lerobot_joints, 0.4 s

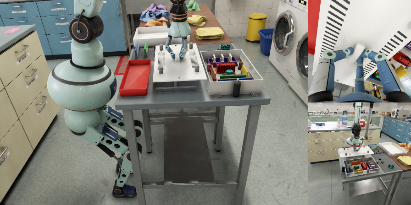R joints 17 8 116 3 47 -16, 367 -117 102, -1 -1 -100, 100 -5 -1, 9, tips 0 -24 146, 6 4 145, -4 4 146. Torso joints 202. Base. Camera 276 -1119 513, -3 84 -54, 100 -1 -7
{"j1.pos": 17.0, "j2.pos": 7.7, "j3.pos": 116.3, "j4.pos": 3.2, "j5.pos": 46.8, "j6.pos": -16.2, "grip.pos": 6, "thumb_x.pos": 0.0, "thumb_y.pos": -24.1, "thumb_z.pos": 145.7, "index_x.pos": 6.1, "index_y.pos": 4.0, "index_z.pos": 144.6, "middle_x.pos": -4.3, "middle_y.pos": 3.9, "middle_z.pos": 145.6, "t1.pos": 201.9, "forward.pos": 0.0, "left.pos": 0.0, "turn_left.pos": 0.0}

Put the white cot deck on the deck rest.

{"j1.pos": 16.8, "j2.pos": 12.8, "j3.pos": 119.7, "j4.pos": 3.6, "j5.pos": 38.8, "j6.pos": -16.6, "grip.pos": 10, "thumb_x.pos": 0.0, "thumb_y.pos": -1.3, "thumb_z.pos": 134.5, "index_x.pos": -18.4, "index_y.pos": -10.7, "index_z.pos": 123.9, "middle_x.pos": 20.6, "middle_y.pos": -12.1, "middle_z.pos": 123.7, "t1.pos": 202.0, "forward.pos": 0.2, "left.pos": 0.0, "turn_left.pos": 0.0}
